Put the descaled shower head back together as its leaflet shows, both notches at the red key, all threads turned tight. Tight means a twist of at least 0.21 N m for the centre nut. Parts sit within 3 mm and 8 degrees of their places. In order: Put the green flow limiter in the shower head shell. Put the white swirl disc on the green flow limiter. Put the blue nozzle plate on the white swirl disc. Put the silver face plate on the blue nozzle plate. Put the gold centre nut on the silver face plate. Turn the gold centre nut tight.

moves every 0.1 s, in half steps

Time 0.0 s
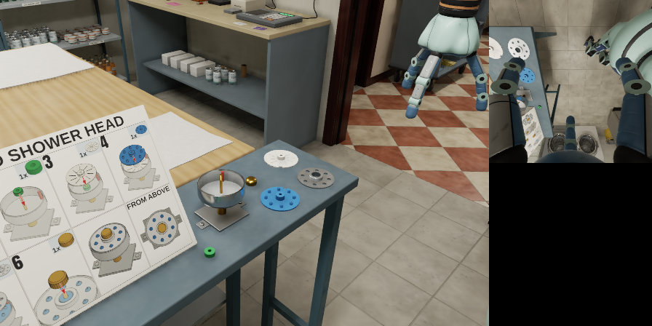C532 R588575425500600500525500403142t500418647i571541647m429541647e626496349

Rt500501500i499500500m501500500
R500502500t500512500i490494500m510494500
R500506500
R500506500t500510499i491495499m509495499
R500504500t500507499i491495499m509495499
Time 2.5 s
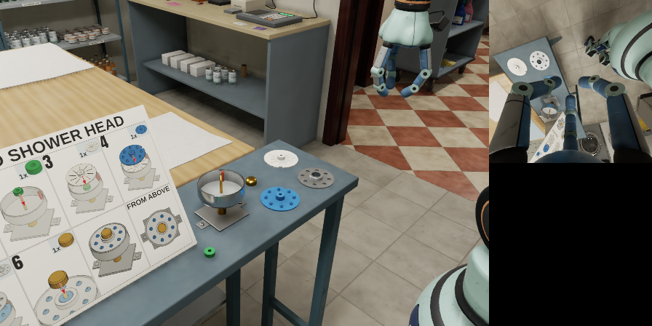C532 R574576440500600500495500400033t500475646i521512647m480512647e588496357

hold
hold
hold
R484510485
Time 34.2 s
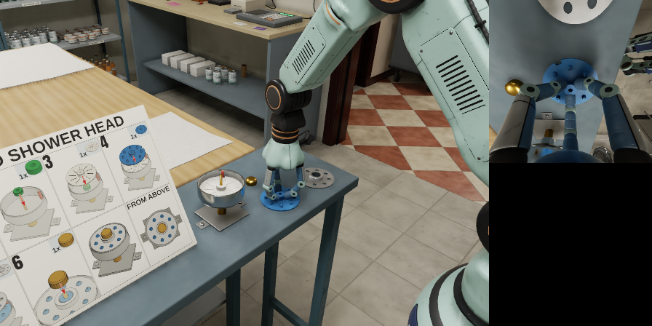C532 R523645447500600500526500404016t500485646i514507646m486508646e555518399

R499472498500498500500
R497440497500494500500
R485410495500488500500
R470396487500482500500
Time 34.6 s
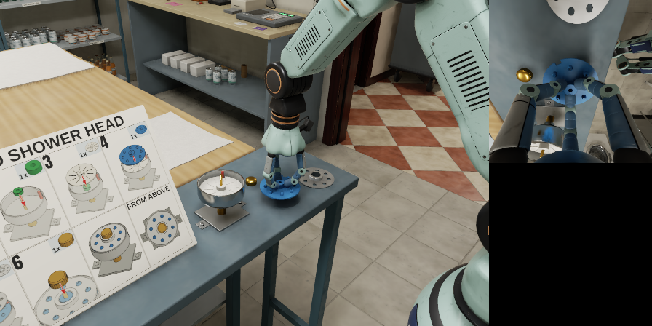C532 R521633446500600500531500405016t500485646i514507646m486508646e559513393

R445402477500478500500
R425418468500476500500
R407442459500476500500
R399466456500476500500
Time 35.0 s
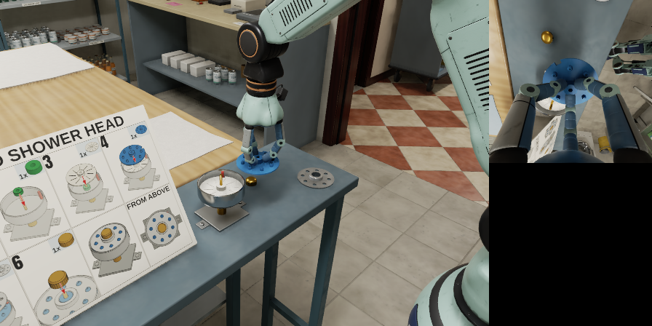C532 R506615439500600501547501412016t500485646i514507646m486508646e559510385

R409490459498480501500
R426506465498486501500
R455514480
R478514491498498501500
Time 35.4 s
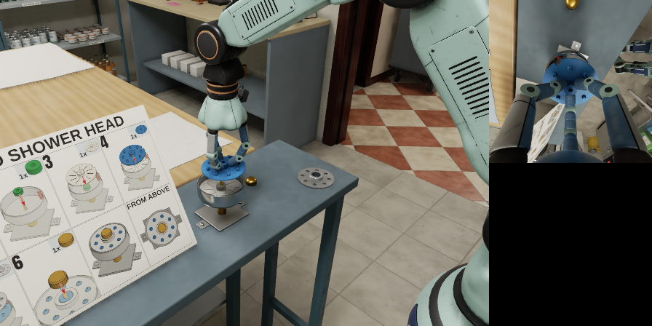C532 R490615432501600500557500418016t500485646i514507646m486508646e551514385

R492508496
hold
R500500500501500502500i485493492m516490490
hold
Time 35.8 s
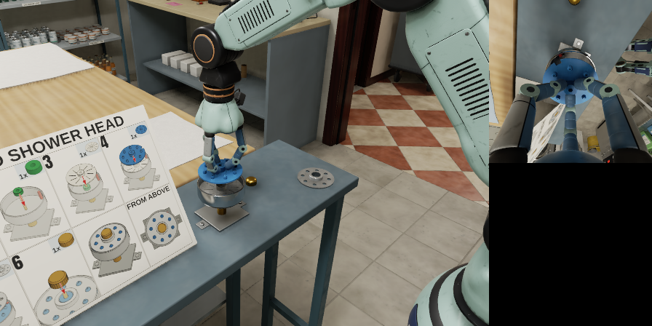C532 R489616432500600500557500418016t500485646i514507646m486508646e550515385

hold
hold
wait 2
R503502501500498500500
R503506501
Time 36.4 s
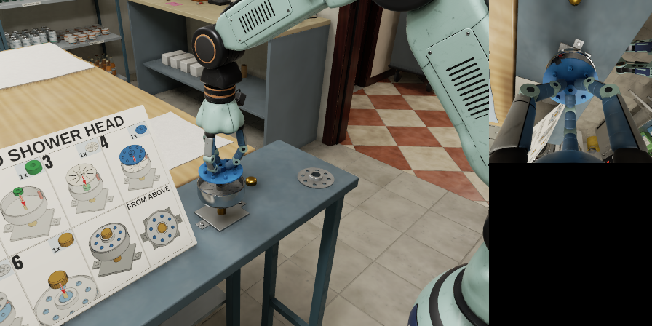C532 R489616432500600500558500418016t500485646i513508646m486508646e550515385

R500510500
R500510500
R500510500
R500510500
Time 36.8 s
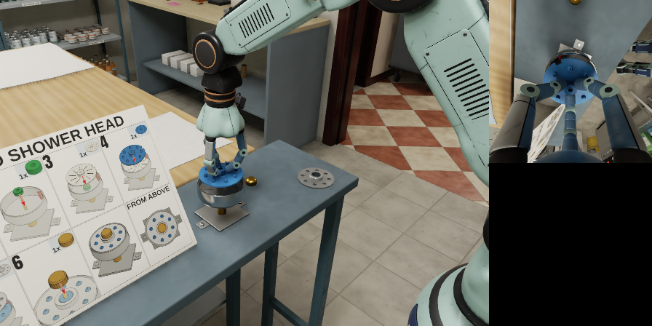C532 R489618432500600500558500418016t500485646i513508646m486508646e550515386

R500510500
R500510500
R500510500
R500510500
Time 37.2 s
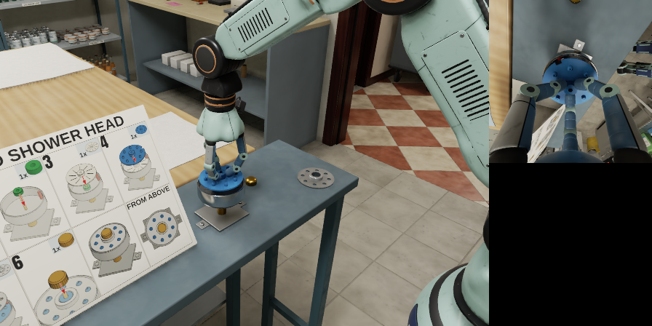C532 R489621432500600500558500418016t500485646i513508646m486508646e549516386

R500510500
R500510500
R500510500
R500510500
